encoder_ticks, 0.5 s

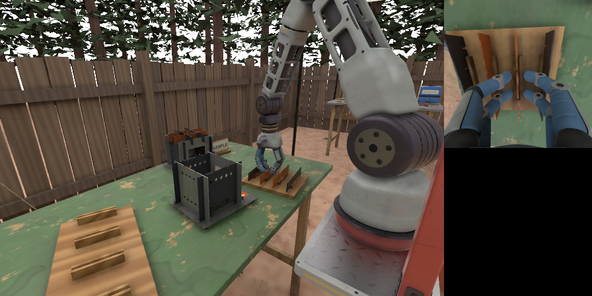R joints 25 27 128 -4 27 -27, 659 -179 53, -5 -1 -100, 99 10 -5, 19, tips 18 -18 147, 18 18 147, -18 17 147, -18 -18 146. Torso joints 391. Camera 274 558 414, 62 -72 -32, -76 -65 -2
2331,2356,3509,2008,2356,1738,19,18,-18,147,18,18,147,-18,17,147,-18,-18,146,391

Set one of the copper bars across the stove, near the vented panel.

2334,2367,3510,2019,2343,1726,0,19,-8,147,18,6,147,-18,6,147,-18,-9,147,391
